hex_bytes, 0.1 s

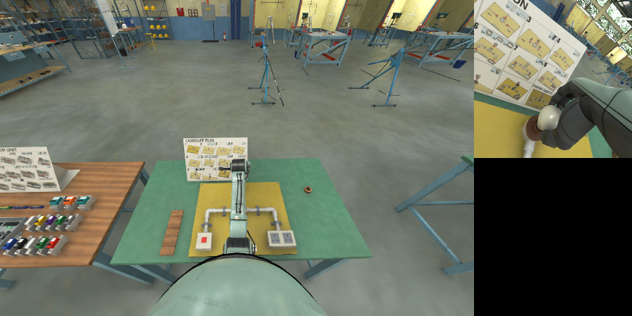R 23 771 613, 0 100 1, 27 -1 96, 50, tips 19 21 148, 31 90 150, 9 89 149, -13 52 68. Base. Head 0 45. Camera 891, 0 71 71, 100 0 0

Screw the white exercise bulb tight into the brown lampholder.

7FE8018067FE80180EB21800800800800800800800800800800800800800800800800800
